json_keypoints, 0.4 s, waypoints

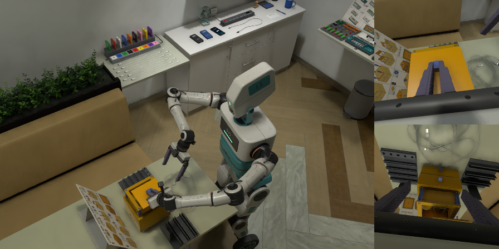R 475 -34 254, 42 9 -90, -20 98 0, 128. L 638 75 291, 17 -77 -62, -98 -21 0, 13. Base. Camera 886 1101 1906, -28 -63 -72, -92 39 2
{"right": {"points": [425.0, -44.5, 362.9, 490.2, -106.3, 254.3, 460.0, 38.6, 254.5]}, "left": {"points": [618.1, 167.5, 365.0, 621.9, 71.8, 290.9, 654.2, 78.8, 290.8]}, "base": [0.0, 0.0, 0.000]}

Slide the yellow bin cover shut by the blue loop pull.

{"right": {"points": [377.1, -61.3, 331.1, 437.7, -125.2, 221.0, 408.9, 20.0, 220.3]}, "left": {"points": [629.6, 123.7, 341.5, 640.5, 29.6, 267.1, 660.1, 34.0, 267.2]}}
